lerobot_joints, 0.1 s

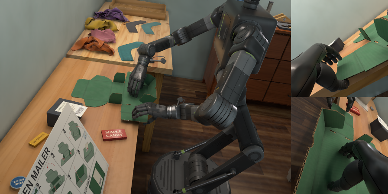R joints 43 28 -67 90 65 -54 -29, 415 -20 817, 1 -1 -100, 22 98 0, 85, tips 15 -3 124, 21 96 125, 4 97 125, -13 97 122, -27 96 106. L joints 36 56 -103 113 -51 -73 120, 379 230 823, 61 0 -79, -79 0 -61, 55, tips 15 -12 124, 21 -81 125, 4 -82 125, -12 -82 122, -28 -84 110. Torso joints 374. Base. Camera 359 1249 1580, 1 -85 -53, -99 -9 13
{"right_j1.pos": 42.6, "right_j2.pos": 27.9, "right_j3.pos": -66.7, "right_j4.pos": 90.2, "right_j5.pos": 65.4, "right_j6.pos": -53.5, "right_j7.pos": -28.9, "right_grip.pos": 88, "right_thumb_x.pos": 14.7, "right_thumb_y.pos": -2.9, "right_thumb_z.pos": 124.0, "right_index_x.pos": 21.3, "right_index_y.pos": 96.0, "right_index_z.pos": 125.4, "right_middle_x.pos": 3.9, "right_middle_y.pos": 97.3, "right_middle_z.pos": 125.2, "right_ring_x.pos": -12.5, "right_ring_y.pos": 96.7, "right_ring_z.pos": 121.8, "right_little_x.pos": -27.3, "right_little_y.pos": 96.1, "right_little_z.pos": 106.5, "left_j1.pos": 36.4, "left_j2.pos": 56.0, "left_j3.pos": -102.6, "left_j4.pos": 113.1, "left_j5.pos": -51.4, "left_j6.pos": -73.4, "left_j7.pos": 120.4, "left_grip.pos": 57, "left_thumb_x.pos": 15.0, "left_thumb_y.pos": -11.6, "left_thumb_z.pos": 124.3, "left_index_x.pos": 21.1, "left_index_y.pos": -81.2, "left_index_z.pos": 125.4, "left_middle_x.pos": 3.9, "left_middle_y.pos": -81.6, "left_middle_z.pos": 125.2, "left_ring_x.pos": -12.4, "left_ring_y.pos": -82.1, "left_ring_z.pos": 121.7, "left_little_x.pos": -27.5, "left_little_y.pos": -84.1, "left_little_z.pos": 109.7, "t1.pos": 373.6, "forward.pos": 0.0, "left.pos": 0.0, "turn_left.pos": 0.0}

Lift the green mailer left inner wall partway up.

{"right_j1.pos": 42.9, "right_j2.pos": 27.3, "right_j3.pos": -67.4, "right_j4.pos": 89.1, "right_j5.pos": 64.7, "right_j6.pos": -54.6, "right_j7.pos": -28.2, "right_grip.pos": 91, "right_thumb_x.pos": 14.8, "right_thumb_y.pos": -2.8, "right_thumb_z.pos": 124.0, "right_index_x.pos": 21.3, "right_index_y.pos": 95.8, "right_index_z.pos": 125.4, "right_middle_x.pos": 2.9, "right_middle_y.pos": 102.9, "right_middle_z.pos": 126.1, "right_ring_x.pos": -12.5, "right_ring_y.pos": 96.9, "right_ring_z.pos": 121.8, "right_little_x.pos": -27.5, "right_little_y.pos": 97.8, "right_little_z.pos": 106.4, "left_j1.pos": 39.4, "left_j2.pos": 58.3, "left_j3.pos": -103.3, "left_j4.pos": 118.6, "left_j5.pos": -48.7, "left_j6.pos": -74.4, "left_j7.pos": 117.3, "left_grip.pos": 56, "left_thumb_x.pos": 15.2, "left_thumb_y.pos": -12.9, "left_thumb_z.pos": 124.4, "left_index_x.pos": 21.0, "left_index_y.pos": -81.3, "left_index_z.pos": 125.4, "left_middle_x.pos": 3.9, "left_middle_y.pos": -81.3, "left_middle_z.pos": 125.3, "left_ring_x.pos": -12.4, "left_ring_y.pos": -82.4, "left_ring_z.pos": 121.7, "left_little_x.pos": -27.2, "left_little_y.pos": -84.4, "left_little_z.pos": 109.4, "t1.pos": 373.0, "forward.pos": 0.0, "left.pos": 0.0, "turn_left.pos": 0.0}
